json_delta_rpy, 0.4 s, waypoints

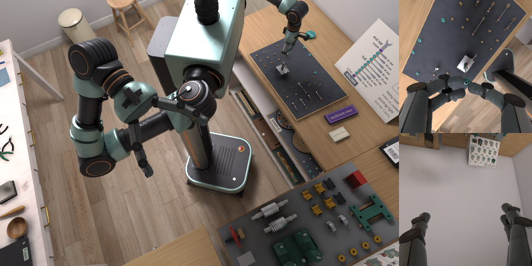R 102 -430 1647, 79 -46 -39, 52 85 5, 126, tips 0 -75 146, 12 74 147, -12 74 147. L 311 395 1030, 0 0 -100, -31 -95 0, 4, tips 0 12 130, 12 -11 131, -12 -7 130. Base. Camera 262 -595 2130, -22 37 -90, 96 26 -12

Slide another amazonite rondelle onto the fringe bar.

{"right": {"position": {"x": 0.1, "y": 0.1, "z": 0.0}}, "left": {"position": {"x": -9.3, "y": 2.5, "z": -4.9}, "rotation": {"roll": 0.0, "pitch": -0.1, "yaw": 6.9}, "grip": 0.01, "thumb": {"thumb_x": 0.0, "thumb_y": -1.8, "thumb_z": -1.0}, "index": {"index_x": 0.0, "index_y": 2.7, "index_z": -1.5}, "middle": {"middle_x": 0.0, "middle_y": 0.1, "middle_z": 0.1}}, "base": {"forward": -0.1, "left": 0.0, "turn_left": 0.0}}
